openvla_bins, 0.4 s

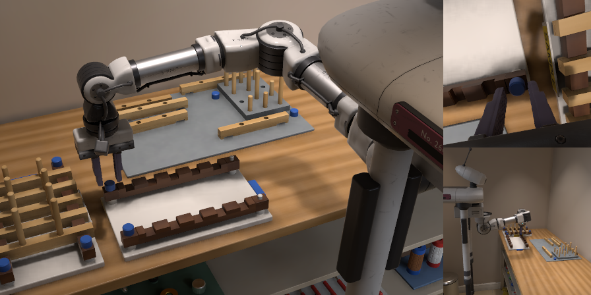R -236 62 1275, 0 82 57, -93 21 -31, 29. Base. Camera 855, 0 -82 -57

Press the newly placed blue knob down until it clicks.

128 136 133 128 128 128 67 128 128 128
